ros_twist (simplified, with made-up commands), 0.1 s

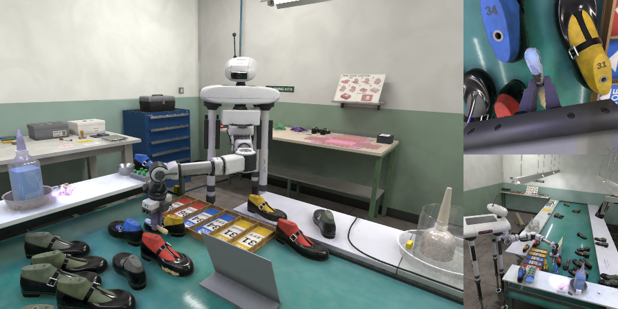R 719 -376 779, -6 -8 -99, -81 58 0, 14. Base. Camera 1774 -181 1326, -97 8 -24, 8 100 2

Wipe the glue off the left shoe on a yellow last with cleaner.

twist: {linear: {x: 0.000, y: 0.000, z: 0.000}, angular: {x: 0.00, y: 0.00, z: 0.00}}
gripper: {position: 0.000}
cmd_vel: {linear: {x: 0.000, y: 0.000}, angular: {z: 0.00}}
